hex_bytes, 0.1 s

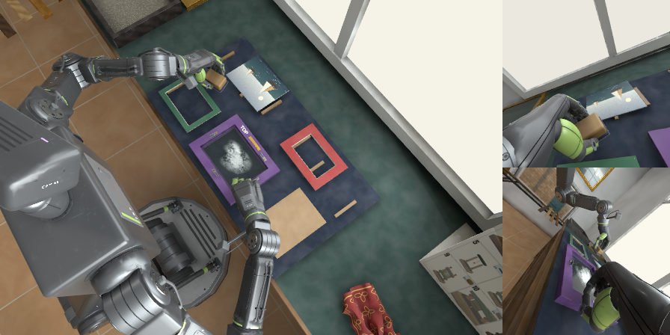R -36 998 254, -4 89 45, -37 -43 83, 0, tips 17 39 106, 19 51 107, 7 44 68, -10 41 61, -22 40 55. L -119 945 596, 29 96 -2, -62 17 -76, 34, tips 17 -21 124, 20 -71 126, 4 -69 125, -13 -68 122, -27 -65 109. Base. Camera 1042, -1 95 31, 100 1 0

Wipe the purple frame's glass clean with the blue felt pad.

8047FE80F800800800FFF8008008008008008008008008008008008008008008008F18888237E881185DCCF800800800800800800800800800800800800800800800800800800
